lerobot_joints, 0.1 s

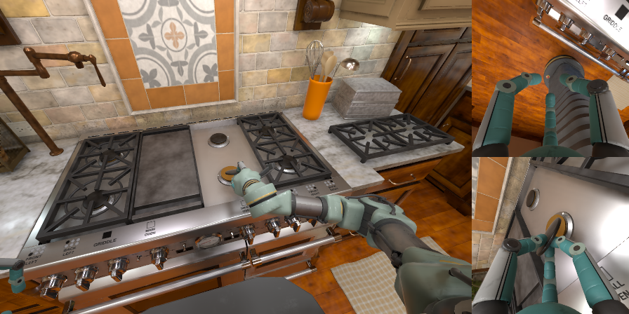R joints 45 37 -69 122 29 -98 -77, 572 -152 76, 87 1 -50, -50 0 -87, 1, tips 0 -14 146, 3 3 147, -7 3 146. L joints 109 85 -108 135 -123 108 -14, 306 383 138, 0 0 -100, 86 -50 0, 35, tips 0 26 147, 22 -12 147, -22 -13 147. Torso joints 459. Base. Head -14 41. Camera 107 -19 588, 73 -19 -66, -25 -97 0
{"right_j1.pos": 45.4, "right_j2.pos": 37.2, "right_j3.pos": -68.5, "right_j4.pos": 121.9, "right_j5.pos": 28.9, "right_j6.pos": -98.5, "right_j7.pos": -76.9, "right_grip.pos": 1, "right_thumb_x.pos": 0.0, "right_thumb_y.pos": -14.1, "right_thumb_z.pos": 145.5, "right_index_x.pos": 3.0, "right_index_y.pos": 2.7, "right_index_z.pos": 146.6, "right_middle_x.pos": -7.1, "right_middle_y.pos": 2.5, "right_middle_z.pos": 146.2, "left_j1.pos": 108.6, "left_j2.pos": 84.6, "left_j3.pos": -108.5, "left_j4.pos": 135.5, "left_j5.pos": -123.2, "left_j6.pos": 107.8, "left_j7.pos": -14.0, "left_grip.pos": 25, "left_thumb_x.pos": 0.0, "left_thumb_y.pos": 26.0, "left_thumb_z.pos": 146.8, "left_index_x.pos": 22.0, "left_index_y.pos": -12.4, "left_index_z.pos": 146.8, "left_middle_x.pos": -22.4, "left_middle_y.pos": -12.8, "left_middle_z.pos": 146.8, "t1.pos": 459.3, "forward.pos": 0.0, "left.pos": 0.0, "turn_left.pos": 0.0, "pan.pos": -14.3, "tilt.pos": 41.3}

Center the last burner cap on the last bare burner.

{"right_j1.pos": 47.0, "right_j2.pos": 34.8, "right_j3.pos": -71.2, "right_j4.pos": 111.6, "right_j5.pos": 23.7, "right_j6.pos": -87.7, "right_j7.pos": -79.8, "right_grip.pos": 13, "right_thumb_x.pos": 0.0, "right_thumb_y.pos": 4.1, "right_thumb_z.pos": 135.2, "right_index_x.pos": -22.2, "right_index_y.pos": -12.8, "right_index_z.pos": 125.2, "right_middle_x.pos": 19.0, "right_middle_y.pos": -10.8, "right_middle_z.pos": 125.8, "left_j1.pos": 108.7, "left_j2.pos": 84.5, "left_j3.pos": -108.5, "left_j4.pos": 135.5, "left_j5.pos": -123.2, "left_j6.pos": 107.8, "left_j7.pos": -13.9, "left_grip.pos": 25, "left_thumb_x.pos": 0.0, "left_thumb_y.pos": 26.7, "left_thumb_z.pos": 146.5, "left_index_x.pos": 22.3, "left_index_y.pos": -12.6, "left_index_z.pos": 146.9, "left_middle_x.pos": -22.1, "left_middle_y.pos": -13.0, "left_middle_z.pos": 147.1, "t1.pos": 459.3, "forward.pos": 0.0, "left.pos": 0.1, "turn_left.pos": 0.0, "pan.pos": -14.3, "tilt.pos": 41.3}
